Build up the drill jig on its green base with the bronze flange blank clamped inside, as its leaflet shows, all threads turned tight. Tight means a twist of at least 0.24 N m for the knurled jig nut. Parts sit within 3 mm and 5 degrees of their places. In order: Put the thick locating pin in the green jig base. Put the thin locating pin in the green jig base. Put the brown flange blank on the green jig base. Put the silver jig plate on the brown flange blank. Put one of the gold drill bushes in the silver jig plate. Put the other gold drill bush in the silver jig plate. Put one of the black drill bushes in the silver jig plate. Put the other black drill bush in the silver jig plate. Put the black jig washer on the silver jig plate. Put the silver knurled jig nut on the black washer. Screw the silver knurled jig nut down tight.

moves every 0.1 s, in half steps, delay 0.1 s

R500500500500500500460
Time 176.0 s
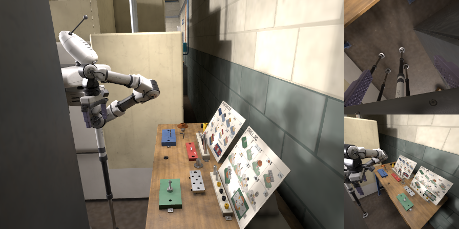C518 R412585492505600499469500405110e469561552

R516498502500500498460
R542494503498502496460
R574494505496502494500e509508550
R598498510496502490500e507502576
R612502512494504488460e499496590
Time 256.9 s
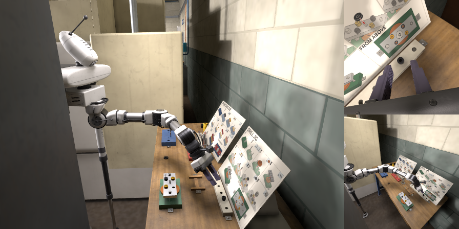C518 R547643457554577465446500416032e480605560

R526528488
R508516496498500498500
hold
hold
hold
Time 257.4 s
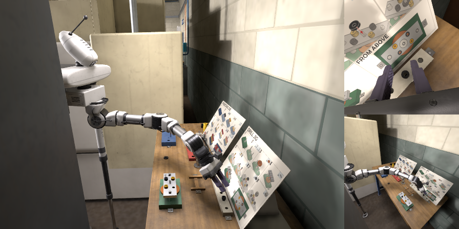C518 R554648454555575464445500416032e479608555

R500518498
R500534498
R498548498
R500546500
R498536500
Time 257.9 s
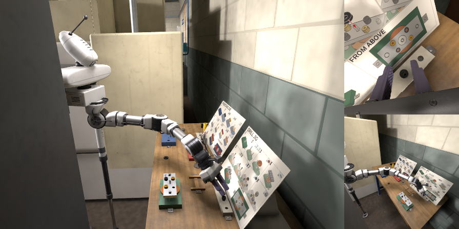C518 R554655454555575464445500416032e479612554

R500522502
R500510500
hold
hold
R500500500500502500468
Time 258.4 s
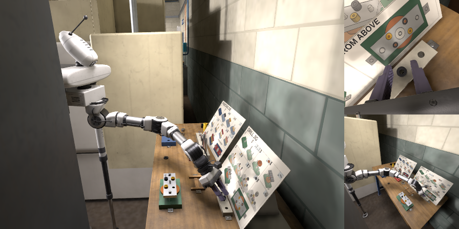C518 R554659454555575464445500416032e479614554

hold
R500502502500500500500
hold
hold
hold
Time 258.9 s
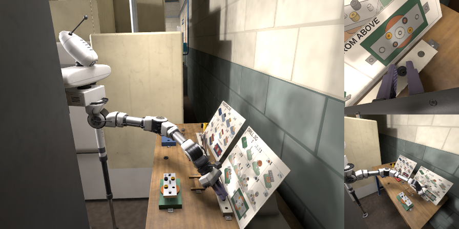C518 R554660454555575464445500416017e479614554

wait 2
R500474500
R500448500
R490428502500502500500
R472430504500504500500
R442442509500506500500
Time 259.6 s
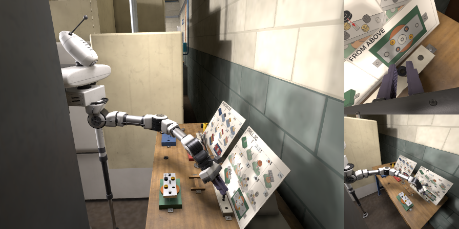C518 R552649454555575463444500417017e479608557

R414456517500508500500
R396472520500508500500
R388482522500508502500
R384492520500508502500
R384496520500508502500
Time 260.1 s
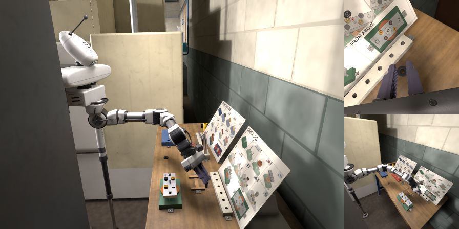C518 R532641458553575460440500420017e479605568

R384498520500508500500
R388500522500508502500e495492536
R404504518500508502500
R428508515500506502500
R458518505
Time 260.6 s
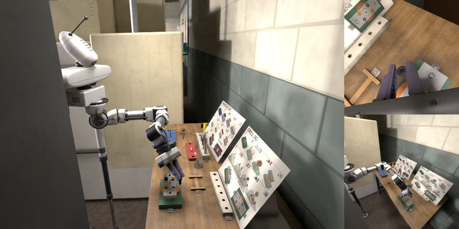C518 R504641464550575457434500425017e478604578

R484524502
R496520500
hold
hold
hold
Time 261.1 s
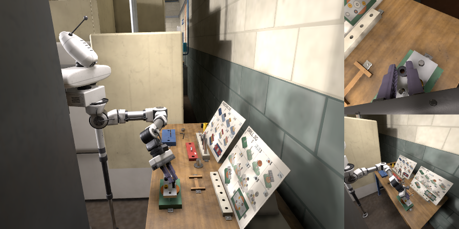C518 R499645464549576456433500425017e478606580

R500502498
R500506498
R500508500
R500506500
R500506500
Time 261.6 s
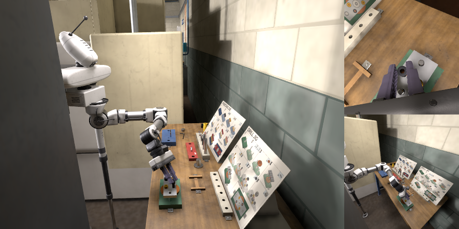C518 R499646464549576456433500425017e478607579

R500506500
R500508500
R500512500
R500512500
R500512500
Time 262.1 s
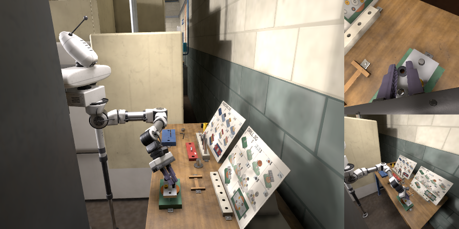C518 R499649464549576456433500425017e478608579

R500512500
R500512500
R500512500
R500512500
R500510500
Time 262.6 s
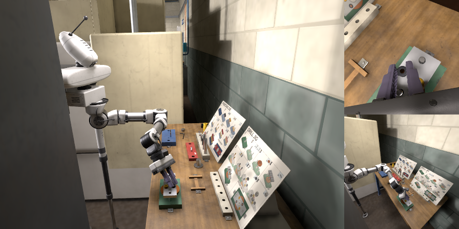C518 R499652464549576456433500425017e478610579

hold
hold
R500500500
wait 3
R500500500500500500510
R500500500500500500508
hold
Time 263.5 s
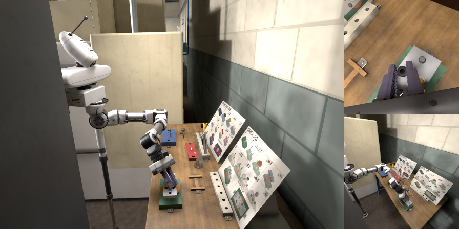C518 R499652464549576456433500425017e478610580

hold
R500494500
R500474500
R500462506
R498466522500502500500
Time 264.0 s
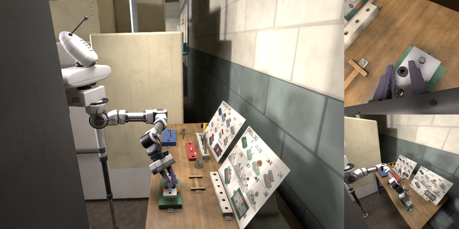C518 R499649464549575456433500425025e478608580

R495480546500502500521
R493490576500504500500
R490496598500504500500
R490498612500506500500
R488498614500506500500
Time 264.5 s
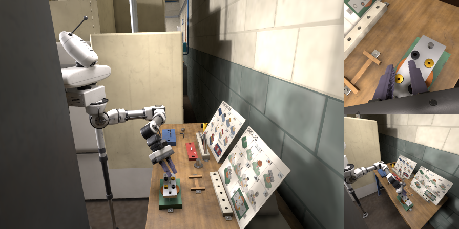C518 R497645481548575455431500427037e471608600

R488500616500506500500
R486500614500506502500
R488500616502506502500e410496613
R488500616502506500500e400496602
R490500616500506500500e388498596
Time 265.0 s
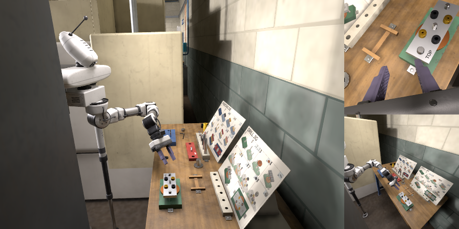C518 R493645507545576453428500431046e455609624

R488500614500506500500
R488502616
R488506616502506502500
R488512614500506502500
R488522610500506502500
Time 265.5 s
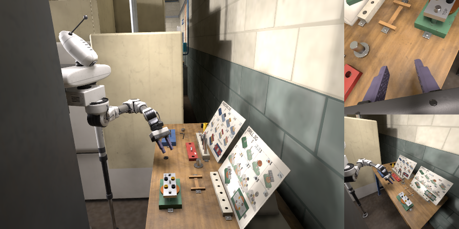C518 R490646537543576451425500434046e425609646

R490536598502506500500
R493546576
R495546542
R498534518500502502500
R498518504
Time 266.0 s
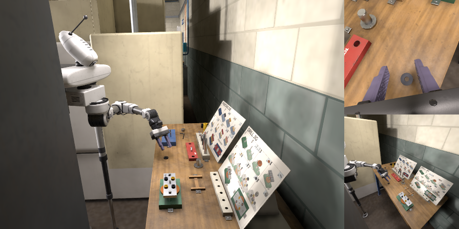C518 R487655558541576450422500437046e400615652

hold
hold
R500500500
hold
R498514502
R494530504
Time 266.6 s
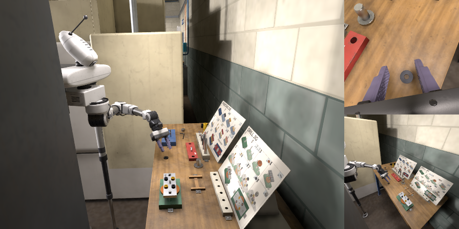C518 R487656558540577449422500438046e400615652

R494546502e488532498
R496552500
R498544500
R500528502
R500514502
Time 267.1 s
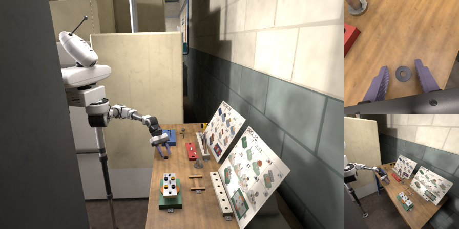C518 R486667559540576449422499438046e398622651

hold
hold
R500500500500500500460
R500500500500500500460
R500502500500500500460
hold
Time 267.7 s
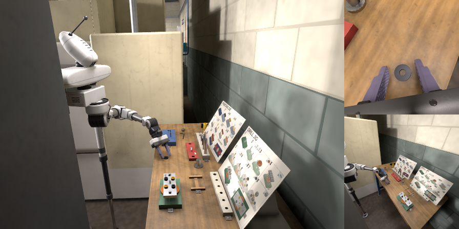C518 R486668559540577449422500438032e398622651

R500500500500500500468
hold
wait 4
R500476500
R500450496500502500500
R500428482500508500500
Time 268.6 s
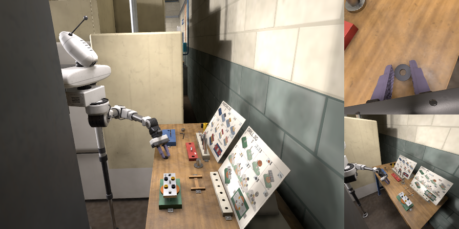C518 R486666559540577449422500438029e399620651

R503422462500514498500
R505428436500516498500
R505438414500516500500
R508454398500516500500
R508466390500518500500
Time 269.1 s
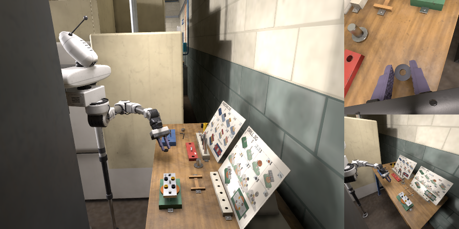C518 R487648545534577446415500447029e418610648

R508476388498518500500
R508484388498516500500
R508488388498516500500
R510492388500516500500
R508496388500518500500
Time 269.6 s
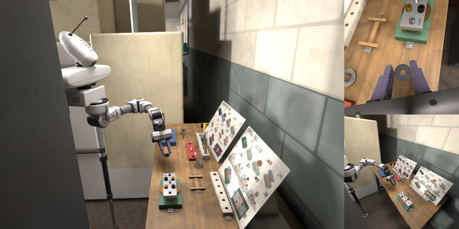C518 R490643516525577441408500461029e446606633

R508500388500518498500
R508500388500516500500
R508500388500516500500
R508500388500516500500
R508502394498516498500
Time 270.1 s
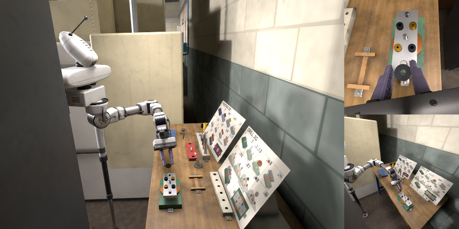C518 R492643488516577438403500475029e466605610

R505506412498514498500
R505510436500510500500
R503518466
R500522488500502500500
R500518500
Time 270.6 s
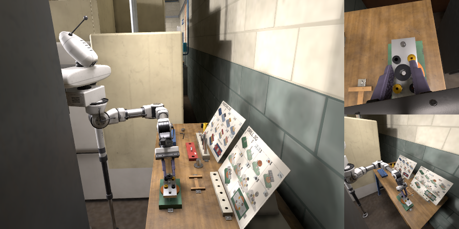C518 R493645471510577437401500484029e473606597

hold
hold
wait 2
R500500502
R500504502
R500508502
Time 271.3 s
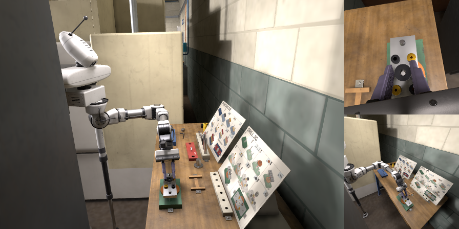C518 R493647471510577437401500484029e473607597

R500512500
R500512500
R500512500
R500512500
R500512500
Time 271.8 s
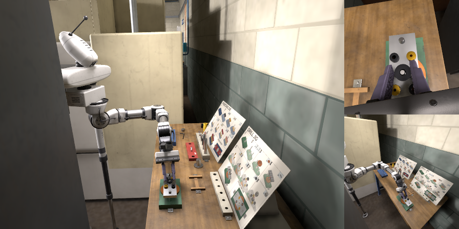C518 R493650471510577437401500484029e473609597

R500512500
R500510500
hold
hold
R500502500500500500510
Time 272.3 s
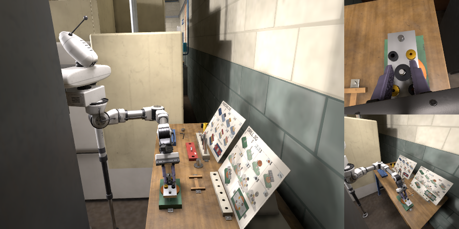C518 R493652471510577436401500484029e473610597

R500502500500500500508
hold
hold
R500496500
R500480500
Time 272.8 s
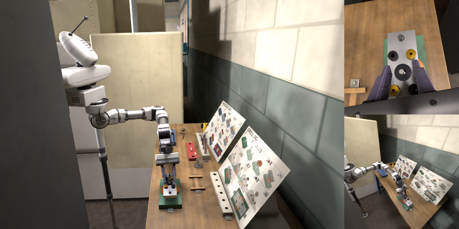C518 R493652471510577436401500484037e473610597

R500462504
R504464522500494500500
R509478544500488500511
R515490574500480500500
R516496594500476500500
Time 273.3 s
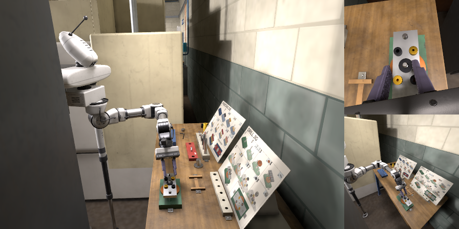C518 R495646479515577438403500477040e469606604

R518498610500472500500
R520500614500470500500
R522500616500470500500
R520500616500470502500
R520500618500470502500
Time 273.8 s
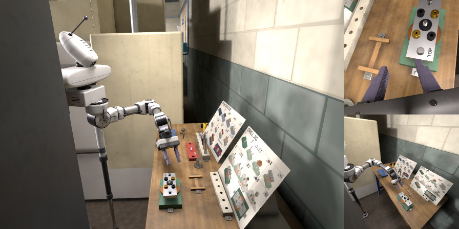C518 R499646508530576443412500453048e453605627

R520500618502470500500
R520500616502470500500
R518500616500472500500
R520500618500472500500
R520500618500470500500
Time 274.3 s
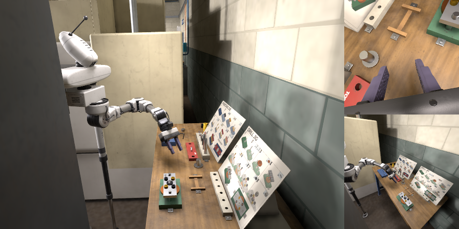C518 R504646538544577453427500432048e432606642

R518500618502470502500
R518500618502470502500
R518500618500470500500
R518500618500470500500
R518502620500470500500
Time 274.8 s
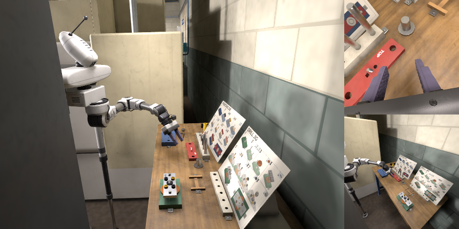C518 R508646568554577466447499415048e412606650

R518500620502470500500
R518502620502470502500
R518500620502470502500
R516502618500470500500
R516502618500470500500
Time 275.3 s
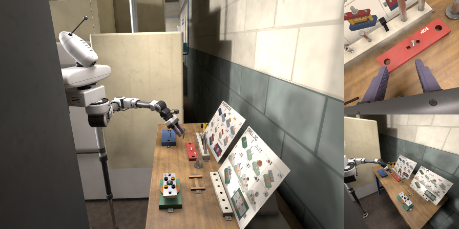C518 R513645598561577481471500404048e398606652

R516502618500470500500
R516500620502470500500
R514500620502470500500
R514502620500470500500
R514502620500470500500
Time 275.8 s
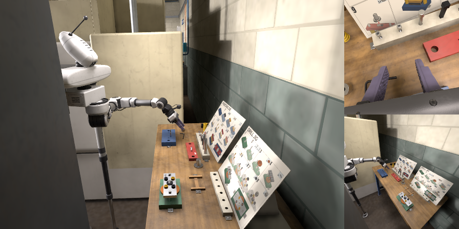C518 R516645628563577497496500400048e392606653

R514502620500470502500
R514506618502470502500
R514512616502470500500
R512524606502472500500
R511534590500474500500
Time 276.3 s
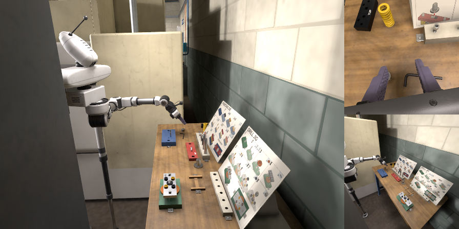C518 R519647655562578512520500402048e393606653

R507538558500480500500
R504536528502488500500
R500520508502494500500
R500508502
hold
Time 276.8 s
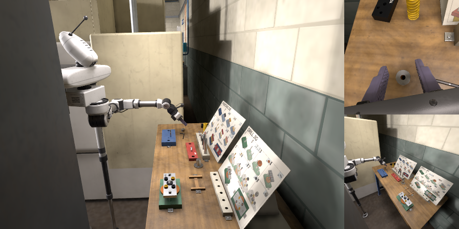C518 R520654666560578520532500405048e396610653

hold
R494512502
R488526504
R488544504
R494550502
R498542500
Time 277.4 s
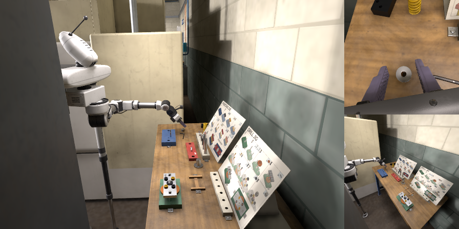C518 R519660667560578520532500405048e394614652

R500528500
hold
R500504498
hold
R500500500500500500460
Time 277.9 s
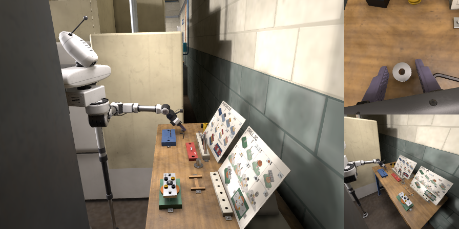C518 R519665667560578520532500405048e394616652

R500502500500500500460
R500502500500500500460
hold
R500500500500500500463
hold
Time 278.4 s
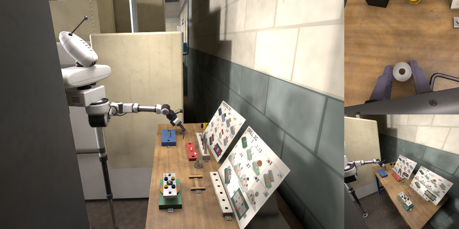C518 R519666667560578520532500405031e394616652

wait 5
R500474500500502500500
R500446496500504500500
R498420478500508500500
R495416456500512500500
R491424426500516500500e488452504
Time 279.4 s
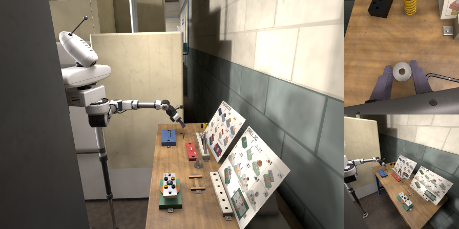C518 R518652662561578517527500404031e393609653

R490438404500518500500
R488456390500518500500
R488466384500518500500
R486478380498518500500
R486484378498518500500
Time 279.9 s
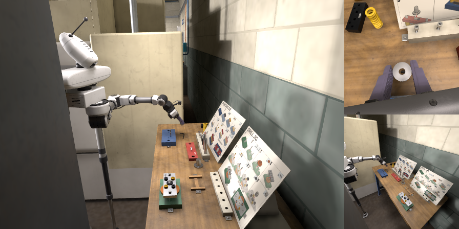C518 R515642635562578508512500401031e391602653

R486490378500518498500
R486494380500518500500
R486496380500518500500
R486498378498518500500
R486500378500518500500
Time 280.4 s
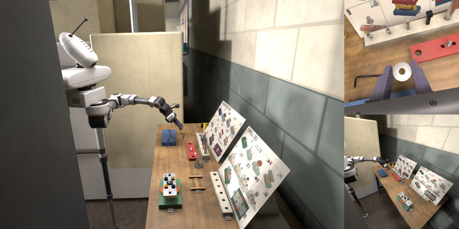C518 R511641605563578498497500400031e398600652

R484500378500518500500
R484498378500518500500
R484498378498518500500
R486498378498518500500
R486500378500518500500
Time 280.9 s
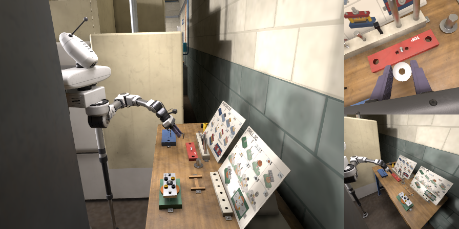C518 R508641574562578488481500402031e413599649

R484500378500518500500
R484500378500518500500e589490465
R484498380498518500500e589488457
R484498378500518500500
R482502378500518500500
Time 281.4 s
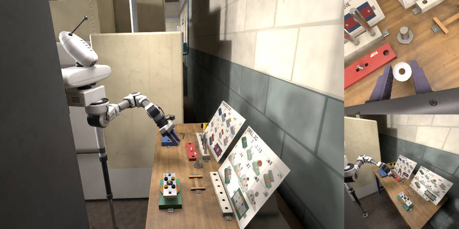C518 R504641546560578480468500405031e432597642

R482500378500518500500
R482500380500518500500
R482500380500518500500
R484500380500518500500
R484500380498518500500e572494405
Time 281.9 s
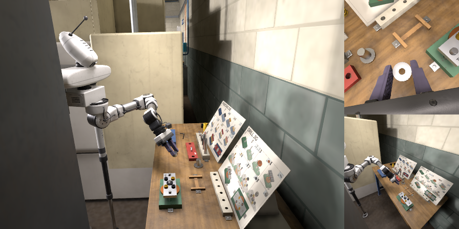C518 R500641512555578470452500412031e459596619

R482500380498518500500e564490403
R482500380500518500500e558492403
R482500382500518500500
R484500386500518500500
R486502404500516500500
